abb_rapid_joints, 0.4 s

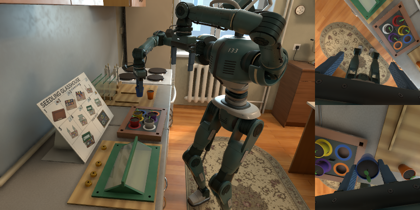R joints 107 63 -113 106 -85 80 51, 438 -318 148, 0 0 -100, -17 -99 0, 50. L joints 126 21 -97 90 -57 97 -111, 413 53 377, 0 0 -100, 0 -100 0, 110. Torso joints 443. Base. Camera 940 757 596, -46 -78 -42, -87 50 2
T_ROB_R: MoveAbsJ [106.9,63.0,-113.4,106.1,-84.9,80.1,51.0], vmax, fine, tool0;
T_ROB_R: g_MoveTo 49.8;
T_ROB_L: MoveAbsJ [125.9,21.5,-96.6,90.3,-56.7,96.7,-111.0], vmax, fine, tool0;
T_ROB_L: g_MoveTo 110.0;
Set_torso [443.1];
Set_base [0.0,0.0,0.0];

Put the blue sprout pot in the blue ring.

T_ROB_R: MoveAbsJ [99.4,47.8,-111.9,100.1,-86.2,74.2,60.4], vmax, fine, tool0;
T_ROB_R: g_MoveTo 44.6;
T_ROB_L: MoveAbsJ [125.9,21.4,-96.6,90.3,-56.6,96.7,-111.0], vmax, fine, tool0;
Set_base [0.0,0.1,0.0];
